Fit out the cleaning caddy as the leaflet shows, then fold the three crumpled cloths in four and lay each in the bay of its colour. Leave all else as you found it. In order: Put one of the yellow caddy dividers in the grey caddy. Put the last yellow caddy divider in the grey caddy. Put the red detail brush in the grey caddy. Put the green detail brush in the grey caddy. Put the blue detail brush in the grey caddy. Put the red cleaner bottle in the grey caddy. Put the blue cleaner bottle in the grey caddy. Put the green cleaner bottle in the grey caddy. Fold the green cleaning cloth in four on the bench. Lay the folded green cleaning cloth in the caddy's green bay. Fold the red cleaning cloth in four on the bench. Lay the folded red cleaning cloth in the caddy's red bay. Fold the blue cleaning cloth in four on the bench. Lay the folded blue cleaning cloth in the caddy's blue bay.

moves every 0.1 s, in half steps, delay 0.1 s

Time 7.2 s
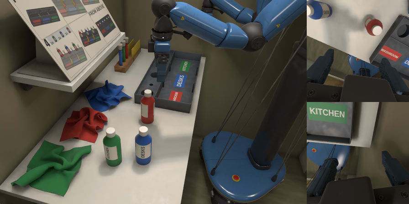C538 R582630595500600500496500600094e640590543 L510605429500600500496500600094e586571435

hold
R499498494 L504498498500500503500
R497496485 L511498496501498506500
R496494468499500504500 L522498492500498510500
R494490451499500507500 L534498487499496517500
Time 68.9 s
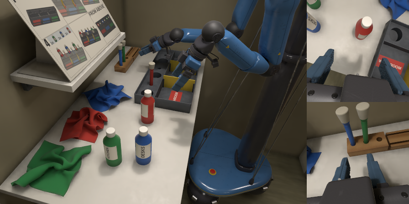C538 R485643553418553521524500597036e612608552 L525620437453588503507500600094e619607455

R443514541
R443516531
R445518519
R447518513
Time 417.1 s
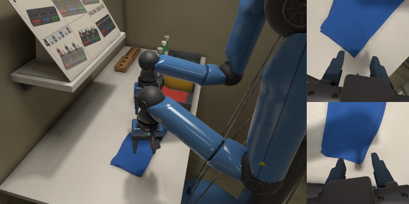C538 R495653428494600494401494491054e576609439 L498653379492600506599507510053e565608328

R474510481495468496503 L518510523505468497503
R476510482495468496500 L516510524505468497500
R476510482497468495500 L516510524505468497500
R477510481498468496500 L516510524505470497500
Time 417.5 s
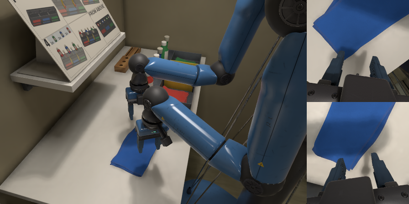C538 R490655424500600491406497467054e568608438 L501655384493599507594504534053e565608327

R478512482498468496500 L514512524505468497500
R484514482498468496500 L509514523504468498500
R488514480498468499500 L505516525503468500500
R494516479498468499500 L501518524503468500500
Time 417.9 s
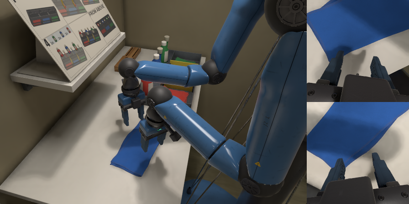C538 R485658420506599490417500445057e560606437 L504658389493599509583501556056e564608327

R498520480500466500500 L498518524503468500500
R497520479499466502500 L498520524500468500500
R497520479499468502500 L498520524500468500500
R498520480500470500500 L496520523500468500500
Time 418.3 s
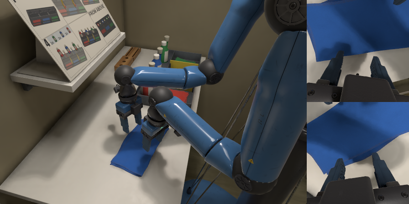C538 R484662415509599492434500425057e557605435 L504662394491599508567501574056e561609329

R498520480500470500500 L498520522500470500500
R498522483500474500500 L497522519500476500500
R499524489500482500500 L500524513500482500500
R499524494500490500500 L499524507500488500500
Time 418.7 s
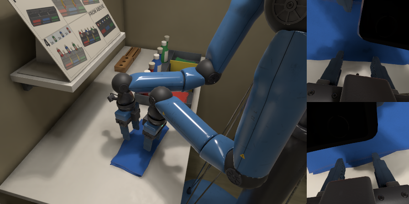C538 R483667411511599494452500412057e555605433 L503667399489599505549501587056e558609332

R500526497499494502500 L499526504502494501500
R500524497 L500524503
R500520500500500500500 L503522500
R500516500 L501516498500500500497
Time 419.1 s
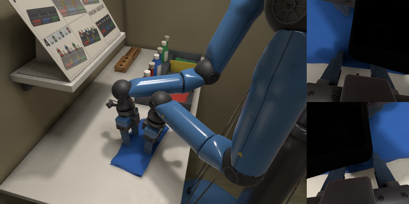C538 R483673410511599494457499410057e554604433 L503673400488599505543501590056e557609333

R500510500 L501510498
R500504500500500500497
R500506500500500500496 L498506499
R500506500500500500509
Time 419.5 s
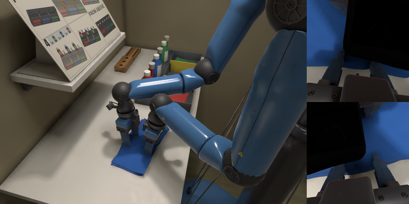C538 R483674410511599494457500410057e553604432 L503674401488599505543500590054e557609333

hold
hold
hold
L500504497498500499503
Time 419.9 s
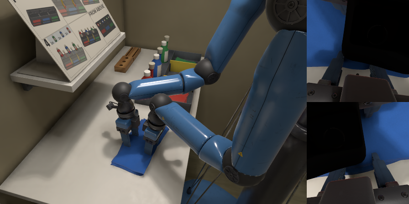C538 R483675410511599495457500410055e553604432 L503674401488599505543500590054e557609333

hold
L498506499500500500500
hold
hold
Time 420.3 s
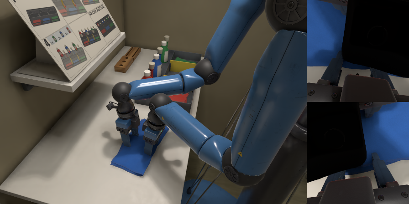C538 R483675410511599495457500410056e553604432 L503674401489599505543500590056e557609334

L501504498500500500497
R502506501498500499497
hold
L498504499498500499497
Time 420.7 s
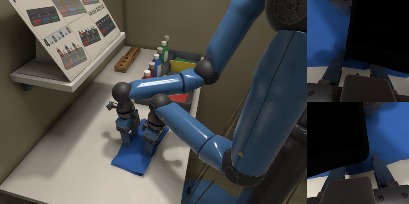C538 R483675410511599494457499410056e553604432 L503674401489599506543500590054e557609333

R500506500500500500497
R500506500500500500497 L500504497500500500497
hold
hold
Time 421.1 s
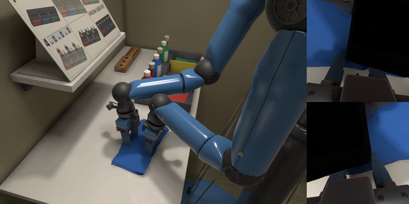C538 R483675410510599495457500410050e553604432 L503674400489599506543500590048e557609333

R502506501498500499497 L501504498497502500497
hold
R502506501500502500497 L500504500500500500497
hold
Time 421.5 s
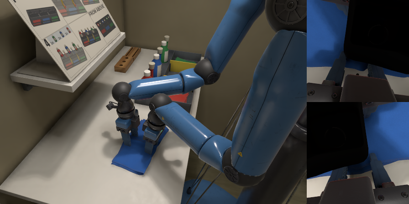C538 R483675410511599494457499410045e553604433 L503674401488599505543500590042e557609333

R500506500500500500497 L500504497
hold
hold
R502506501498500499497 L500504497498500499497
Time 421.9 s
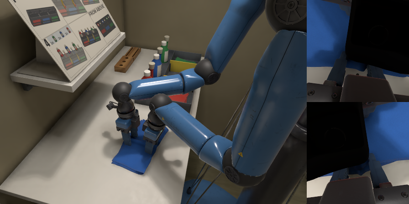C538 R483675410510599495457500410042e553604432 L503674401488599506543500590042e557609333

hold
R500506500500500500497 L501504498498500499497
hold
hold
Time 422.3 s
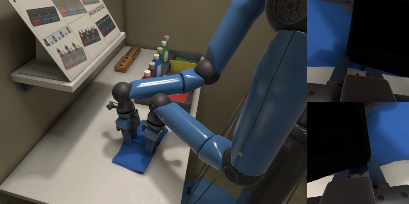C538 R483675410510599495457499410037e553604432 L503674400489599505543500590037e557609333

hold
R502506501498500499497 L501504498500500500497
hold
R502506501500500497497 L500504497500500500497
hold
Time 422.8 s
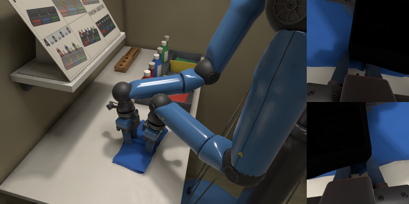C538 R483675410510599494457499410034e553604433 L503674401489599506543500590034e557609333

R501506498500500500497 L501504498498502499497
hold
R502506501500500500497 L500504500500500500497
hold
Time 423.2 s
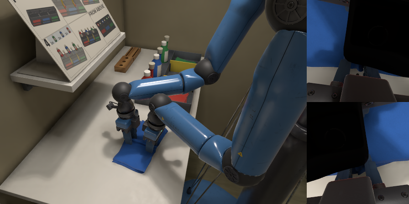C538 R483675410510599495457500410029e553604432 L503674400489599505543500590029e557609333

hold
R502506501498500499497 L500504497498500499497
hold
R502506501501500498497 L501504498500500500497
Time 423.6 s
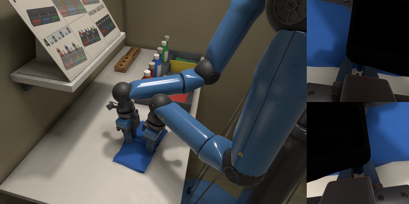C538 R483675410510599494457499410024e553604433 L503674400489599505543500590023e557609333

hold
R500506500500500500497 L501504498500500500497
hold
R502506501498500499497 L500506500498500499497
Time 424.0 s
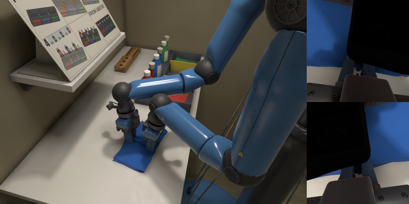C538 R483675410510599495457500410019e553604432 L503674400489599506543500590019e557609333

hold
R502506501501500498497 L500504497500502500497
hold
hold
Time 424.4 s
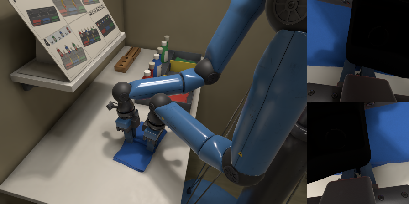C538 R483674410510599495457500410014e553604432 L503674401489599506543500590015e557609333

R500506500498500499497 L501506498498500499497
hold
R502506501500502500497 L500506497498500499497
hold
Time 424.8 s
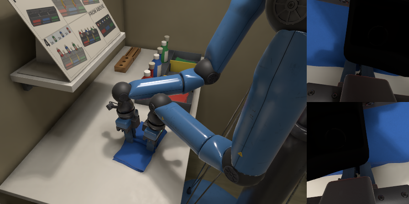C538 R483674410511599494457499410013e553604432 L503674401489599505543500590013e557609334

R500506500501500498497 L500506497500500500497
hold
hold
hold
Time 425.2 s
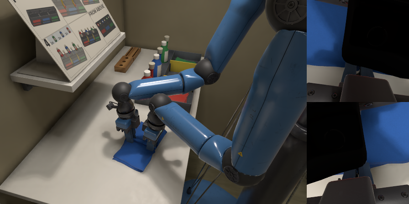C538 R483674410511599495457500410009e553604432 L503674401489599506543500590011e557609333

L501506498498500499497
hold
hold
R502500501 L501500496
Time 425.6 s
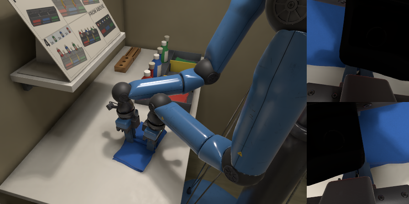C538 R483674410511599495457500410009e553604432 L503674401489599505543500590010e557609334

R502492501 L501492496
R500480500 L501480498
R500468500500500500497 L502468501499500502497
R503460500 L503460500
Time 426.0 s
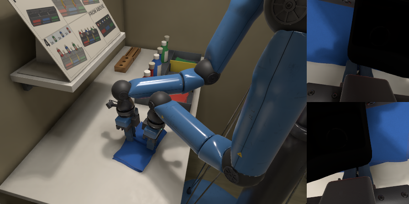C538 R483671410511599495457500410009e554604433 L503671400489599505543500590009e557609333

R503454500 L503454500
R503450500497502500500 L503450500500502500500
R503448503497504500500 L502448501499504502500
R506446505496508502500 L503446500496508502500
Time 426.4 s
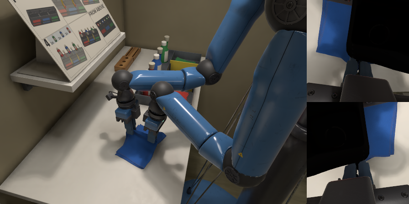C538 R484661410510599493456499410009e555605433 L504661400488599505544501590008e558609333

R509442508493512505500 L503442500492512504500
R511442512491516505500 L504442501491516505500
R514444517491518505500 L506442505489520507500
R518448523491524505500 L506448508489524507500
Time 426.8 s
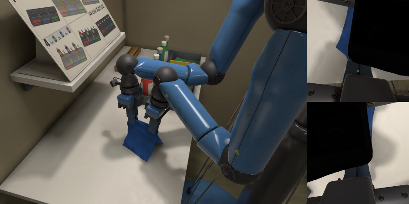C538 R486648412506599487447492416006e559606435 L505648400485599501553507584007e556609335

R522456526491528505500 L508456512491526505500
R526464532492530506500 L508464515492528506500
R527470536494530508500 L509468520494532508500
R529472537495532506500 L511472522494532508500
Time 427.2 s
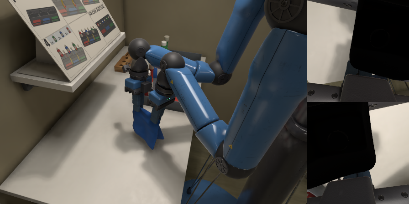C538 R491639419497598480431484429006e566608438 L506639403480598498569516571006e554609338

R529472537495534506500 L511472522492532506500
R528472539495532506500 L508472522494532508500
R526474540495532506500 L507472526495534506500
R525476542496534505500 L504474529496534505500
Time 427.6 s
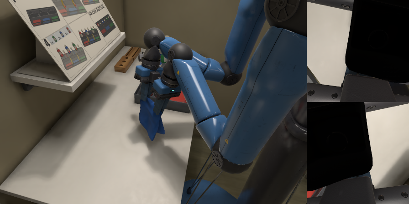C538 R497633427486597478417477449006e577609440 L508633408474596499583523551006e553609342

R525476545497534503500 L502474533497534503500
R525476545499534502500 L502476535497534503500
R524478543499532502500 L501478537499534504500
R522480539500530503509 L499480533500530503500
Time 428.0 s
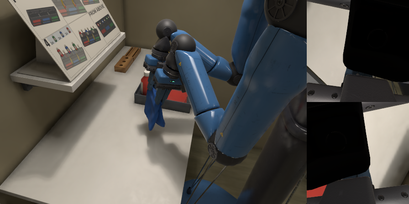C538 R503627437478596481407474473006e584609439 L509627416471596504593526527006e551608347

R519482534500526503500 L500482528502524501500
R514488524500518500500 L499486520500518500500
R507492516500512500500 L500492513499512502500
hold
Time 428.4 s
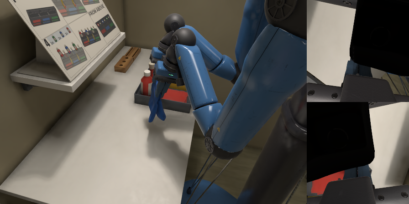C538 R506624443474595484405472489007e589609438 L509624421472595509596527511006e550608351

hold
hold
hold
hold
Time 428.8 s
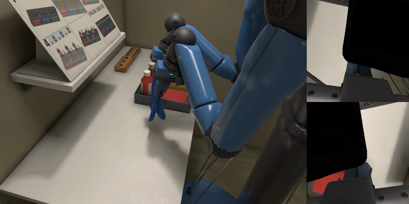C538 R506624444474595485404472490007e589609438 L509623422471595509595528510006e550607351

hold
hold
B499497498
L500498500500502500500 B498490494
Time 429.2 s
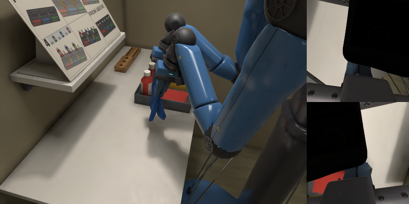C538 R507624444474595485404472490007e589609438 L509623422471595509595528510006e550607351

B496483489
B494477485
B493472481
B492466477
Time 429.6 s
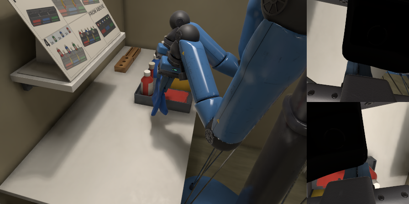C538 R513624454473595486404472494007e594609444 L514623432472595511596528506006e552607358

L502500501 B490461474
B489458472
B488456470
B488453469
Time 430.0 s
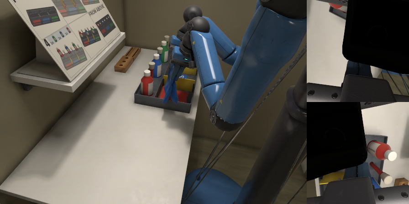C538 R527624476472595488404472502007e607609459 L527623453473595513596528498006e559607376

B487452468
B487452468
B488453468
B489455470
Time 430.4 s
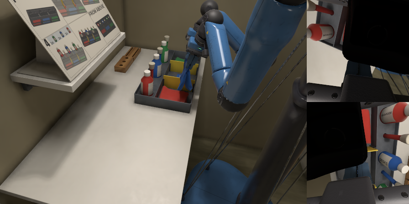C538 R548624500471595491405472511007e625609475 L546623478474595515595528489006e569607398

B489458472
B490462474
B492467477
B493472481
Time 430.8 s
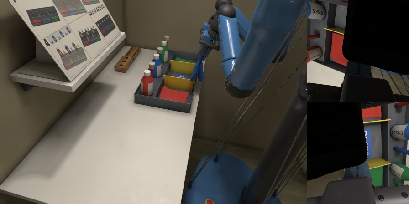C538 R568624520470595493406472519007e642609488 L563623498475595517594528481006e580607416

B494477485
B496483489
B498491493
hold
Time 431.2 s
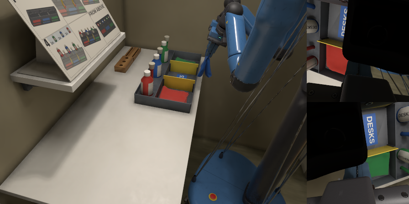C538 R578624529470595494407472523007e653609495 L573623507476595518593528477006e587607426

hold
hold
hold
hold
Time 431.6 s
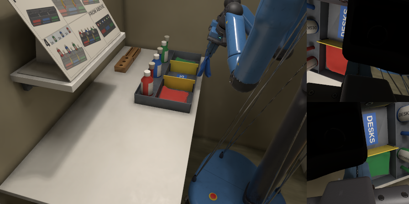C538 R577624528470595495407472523007e653609495 L572623506476595519593528477006e587607427

hold
R504504501498500499500 L504504501498500499500
R507508501500500497500 L507510501500500497500
R511516499501500493500 L510516500499500494500
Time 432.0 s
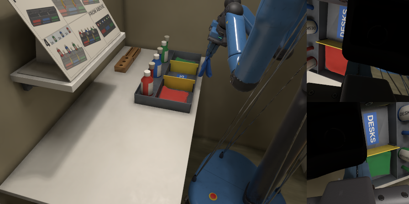C538 R579624529471595494407473523007e653609495 L573624507477596518593527477006e587607427

R513524500498502490500 L513524500498500490500
R514532502497502487500 L514532502497500487500
R514536502496500486500 L512538502499500486500
R504538501497500487500 L504538501497500487500
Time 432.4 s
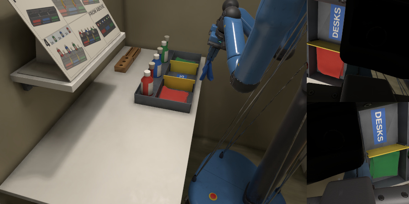C538 R581630529478597493405480524007e654609495 L576630507484597517595520476006e587608426

R496536502499500489500 L496536502496500489500
R487530503499500492500 L487530503498502490500
R478522505498500493500 L479524503
R471516507 L472518505500500497500
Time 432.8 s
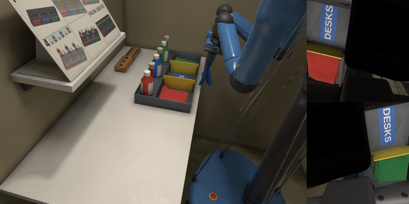C538 R580638529486599491404488524007e653609496 L574638508492599515596512475006e586608425

R465514507 L464514509500500497500
R461510509 L460510511
R457508511500500500500 L457508511
R454506511 L454506511
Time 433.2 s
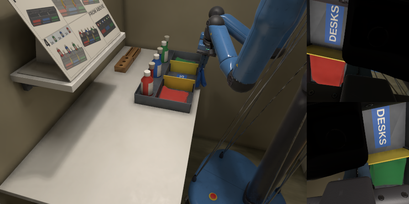C538 R572641531487599491404490524007e646609500 L566641510493599515596510475006e585608426

R454506511 L455508510
R454508511 L455508510
R457510511 L457508511
R460512511500500500500 L460512511
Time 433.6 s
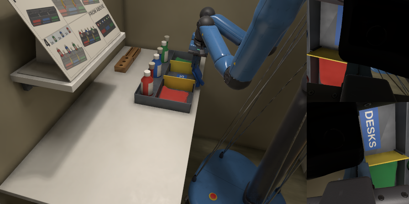C538 R562643534487599491403490524007e638608504 L556643512493599515596510475006e582607429

R461516509 L461516509498500499500
R464518509 L462518508
R464520509501500498500 L464520509501500498500
R465522507500500497500 L465522507501500498500
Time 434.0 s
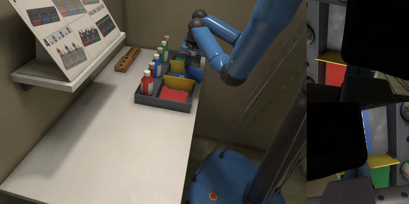C538 R553646536488599491403491524007e631607507 L548647514494599514596509475006e579606433

R468522507 L468522507500500497500
R470522509498500499500 L470524509
R472524508500500497500 L471524507500500497500
R474524507500500497500 L474524507
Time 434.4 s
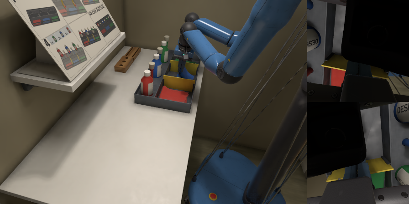C538 R546652538490599490403493524007e624605510 L540652516496599514597508475006e576605435

R475524505500502497500 L476524506500500497500
R481524505500502497500 L481524505498500496500
R486522504500500497500 L485524503
R490520502 L489522501498500499500
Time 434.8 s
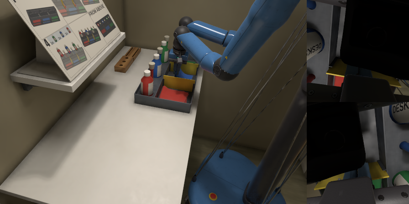C538 R541657539493599489403496525007e618603512 L536657518499599513597505475006e573603438

R493516502 L494516501
R497512500 L497510500501500498500
R498508499500500497500 L497508500
L500504500
